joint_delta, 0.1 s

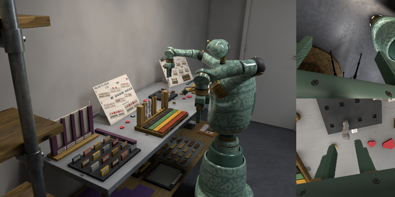R joints 118 55 -99 87 -120 119 6, 532 -359 222, 0 0 -100, -25 -97 0, 32. L joints 54 147 -56 117 153 -92 5, 174 561 276, 0 1 -100, 0 -100 -1, 110. Torso joints 279. Base. Camera 79 1833 839, 26 -90 -35, -96 -28 0

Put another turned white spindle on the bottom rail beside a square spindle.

R501498500501499501502500 L500497498496499500498500 B497492500
